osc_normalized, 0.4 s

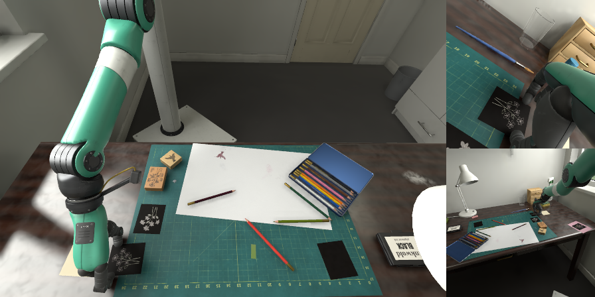R 553 -619 759, 0 0 -100, 73 -69 0, 34, tips 22 21 141, 23 95 143, 9 55 81. Camera 824 -549 1341, -43 48 -76, 72 69 3

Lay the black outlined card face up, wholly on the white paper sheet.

[0.005, -0.002, 0.057, 0.000, 0.000, 0.000, 0.50, 0.000, 0.000, 0.000, 0.000, 0.000, 0.000, 0.000, 0.000, 0.000]
